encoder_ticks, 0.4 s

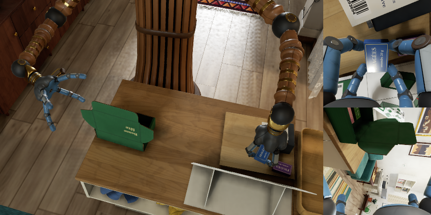R joints 70 45 -74 86 113 -65 -29, 749 -261 1025, 37 90 -25, 72 -11 69, 195, tips 0 -137 159, 138 0 162, 0 137 162, -138 0 161. L joints 56 78 -95 62 81 -82 -59, 762 583 925, -3 2 -100, -40 92 3, 67, tips 0 44 178, 44 -3 177, 3 -43 177, -42 3 177. Torso joints 400. Base. Camera 1537 283 2119, -61 -11 -78, -19 98 1
2846,2556,1202,3031,3338,1306,1717,195,0,-137,159,138,0,162,0,137,162,-138,0,161,2689,2941,970,2752,2967,1114,1372,67,0,44,178,44,-3,177,3,-43,177,-42,3,177,400,0,0,2048

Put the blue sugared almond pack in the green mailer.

2845,2556,1202,3029,3338,1306,1715,195,0,-137,159,138,0,162,0,138,161,-138,0,162,2702,2969,987,2892,2974,1070,1515,52,0,36,175,33,6,174,-3,-35,174,-34,-3,174,401,0,0,2048
